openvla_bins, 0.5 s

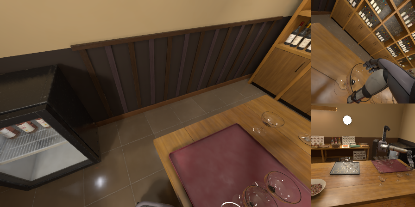R 687 85 474, 0 69 72, 99 -13 11, 81, tips 8 -7 104, 18 88 103, 3 89 103, -11 87 101. Base. Camera 1499, 0 -69 -72

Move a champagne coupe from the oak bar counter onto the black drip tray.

128 93 93 128 128 128 213 128 128 128 128 128 128 128 128 128 128 128 128 128 128 128
